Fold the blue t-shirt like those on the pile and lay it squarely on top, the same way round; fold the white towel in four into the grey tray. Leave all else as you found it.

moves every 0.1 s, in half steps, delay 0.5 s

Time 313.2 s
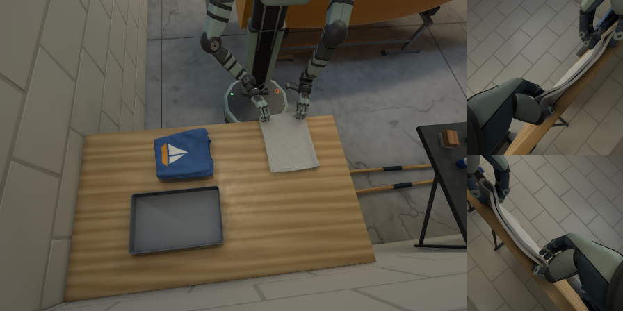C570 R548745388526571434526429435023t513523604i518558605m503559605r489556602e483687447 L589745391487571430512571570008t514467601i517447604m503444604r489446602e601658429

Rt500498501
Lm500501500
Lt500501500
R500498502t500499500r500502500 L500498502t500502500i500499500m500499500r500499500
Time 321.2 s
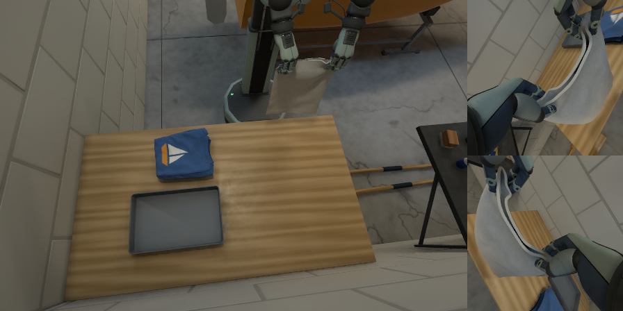C570 R548651382500600500538500407002t514535603i518550605m504550605r489546603e478599424 L590651386500600500518500598002t514468604i518453605m504452605r490457603e614561465

hold
hold
B501499500
B504495500
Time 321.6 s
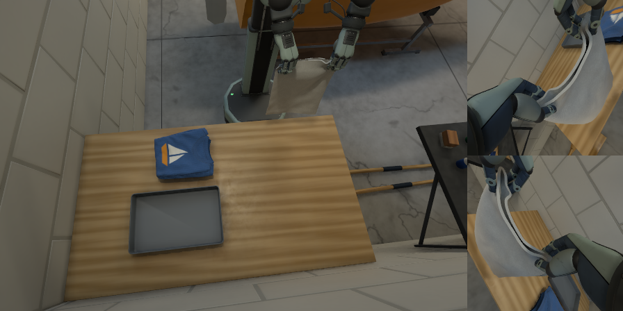C570 R548651382500600500538500407002t514535603i518550605m504550605r489546603e478599424 L590651386500600500518500598002t514468604i518453605m504452605r490457603e614561465

B509489500
L498500500 B515483500
B521477500
B525471500
B529467500
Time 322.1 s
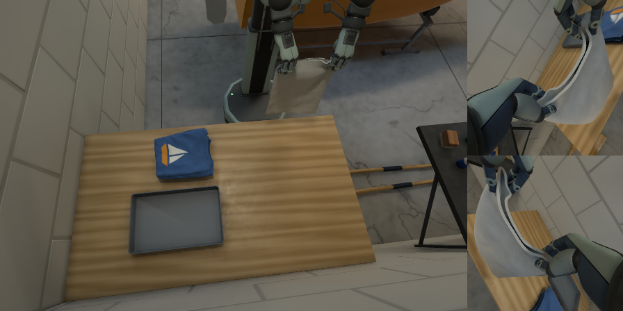C570 R548651382500600500538500407002t514535603i518550605m504550605r489546603e478599424 L590651386500600500518500598002t514468604i518453605m504452605r490457603e614561465

B534462500
B537458500
B541453500
B543451500
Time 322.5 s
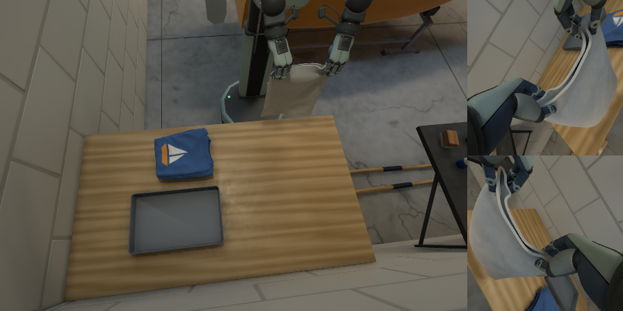C570 R542651374500600500538500407002t514535603i518550605m504550605r489546603e472599418 L583651379499600500518500598002t514468604i518453605m504452605r490457603e608561458

B546448500
B546447500
B547446500
B548446500
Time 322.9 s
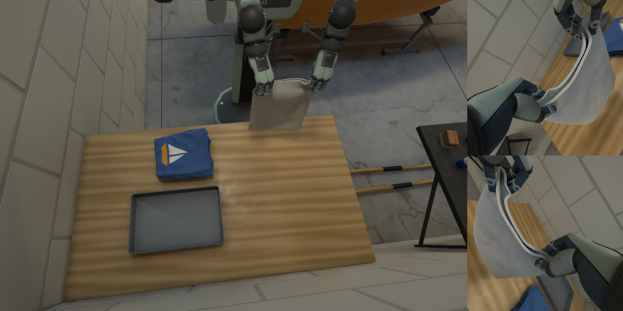C570 R526651358500600500538500407002t514535603i518550605m504550605r489546603e458599402 L568651362500600500518500598002t514468604i518453605m504452605r490457603e594561443

B548446500
B547447500
B545449500
B543451500
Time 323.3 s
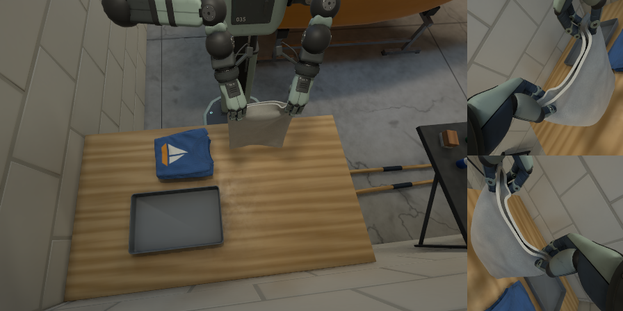C570 R505651335500600501538500407002t514535603i518550605m504550605r489546603e438599381 L547651340500600501518499598002t514468604i518453605m504452605r490457603e574561422

B541454500
B537458500
B533462500
B529466500
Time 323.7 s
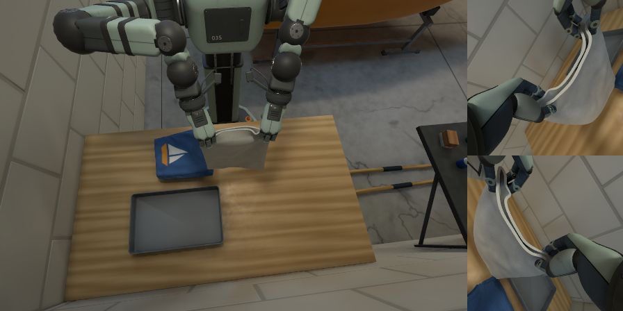C570 R485651313500600500538500407002t514535603i518550605m504550605r489546603e417599358 L526651318500600500518500598002t514468604i518453605m504452605r490457603e553561400

B525472500
B520478500
B515484500
B509490500
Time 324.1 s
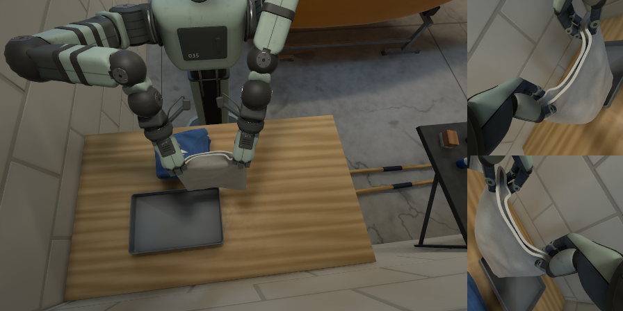C570 R467651294500600501538500407002t514535603i518550605m504550605r489546603e399599339 L509651299500600501518499598002t514468604i518453605m504452605r490457603e535561380

B504495500
hold
hold
hold
